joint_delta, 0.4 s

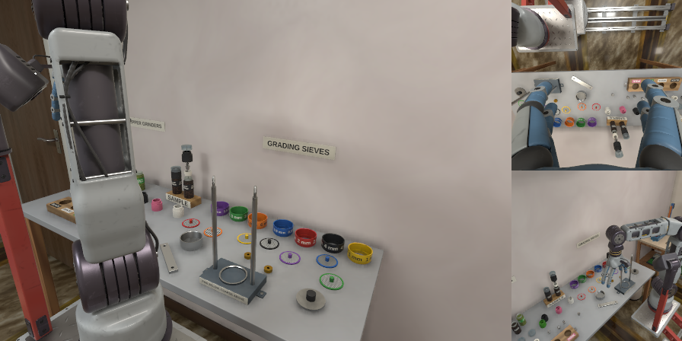R joints -63 -7 97 0 90 -27, 435 325 476, 0 0 -100, 0 100 0, 126, tips 18 -74 147, 18 74 147, -18 74 147, -18 -74 147. Torso joints 430. Base. Camera 6 -432 599, 83 46 -32, 49 -87 3

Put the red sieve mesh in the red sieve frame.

B500482500
